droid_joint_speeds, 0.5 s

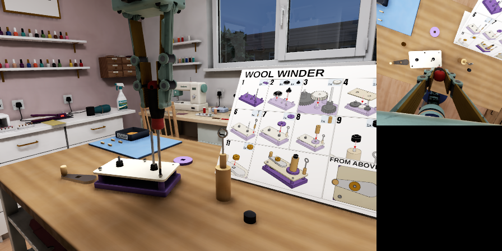R joints -1 22 125 0 34 0, 609 14 222, 0 0 -100, 2 -100 0, 31. Torso joints 160. Base. Camera 208 -296 270, 84 49 -22, 50 -87 -4

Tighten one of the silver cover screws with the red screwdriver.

[-0.01, 0.00, 0.00, 0.00, 0.00, -1.53, 1.00, 0.000, 0.000, 0.000, 0.000]
